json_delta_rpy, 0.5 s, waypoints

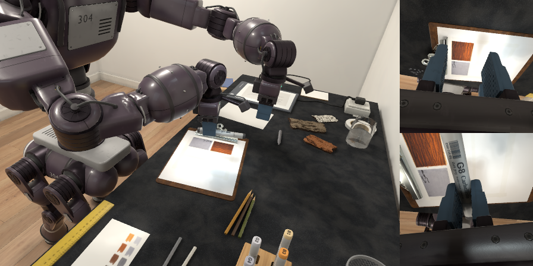R 641 -30 110, 7 2 -100, 28 -96 0, 15. L 774 66 166, -4 0 -100, 12 -99 0, 46. Camera 897 -666 530, -35 77 -54, 89 44 6

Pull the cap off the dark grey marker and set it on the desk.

{"right": {"position": {"x": -5.4, "y": 53.9, "z": 3.7}, "rotation": {"roll": 0.3, "pitch": -0.3, "yaw": 1.9}, "grip": 0.00}, "left": {"position": {"x": -11.2, "y": -10.5, "z": -29.7}, "rotation": {"roll": 0.0, "pitch": 0.1, "yaw": 10.6}}}
